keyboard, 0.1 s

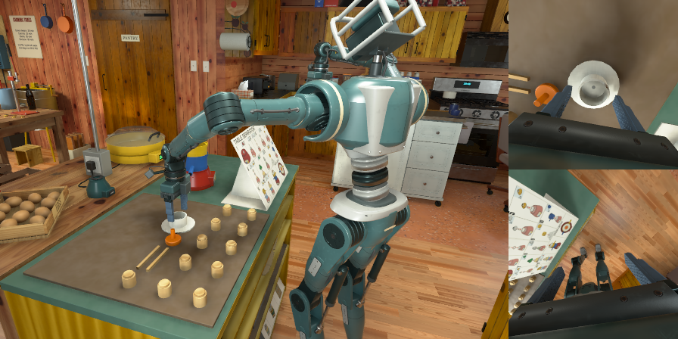R 289 190 1390, 0 100 0, 83 0 56, 110. L -240 507 904, 0 100 0, 29 0 96, 75. Base. Camera 566, 1 36 93, 100 -3 0

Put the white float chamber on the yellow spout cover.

L> f6
